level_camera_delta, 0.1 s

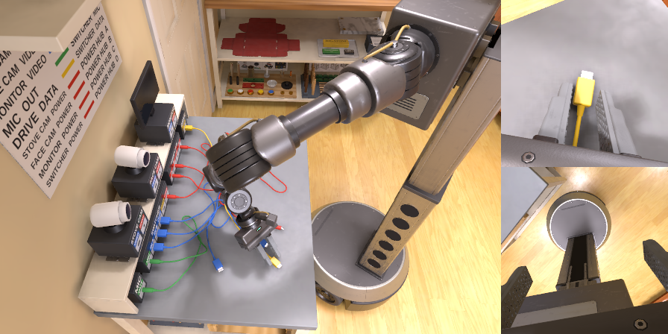R 343 412 1036, 0 100 0, 60 0 80, 110. L 48 901 398, 46 75 -47, -72 0 -70, 25. Base. Camera 924, -1 78 63, 100 1 0

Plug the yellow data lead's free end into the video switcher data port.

R500500501 L503505498500500500500
